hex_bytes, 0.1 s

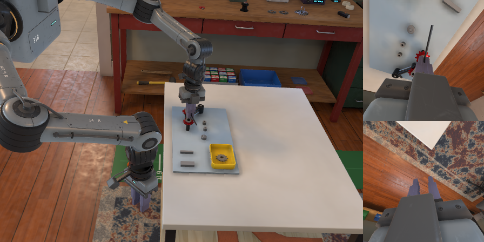R -62 874 770, 0 100 0, 72 0 -69, 25. L 97 883 1264, 0 100 0, -96 0 -29, 3. Base. Camera 984, 4 59 81, 100 -7 0

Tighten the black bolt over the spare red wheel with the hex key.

800800800800800800BB47FA7E27FB803801523FFF800800800
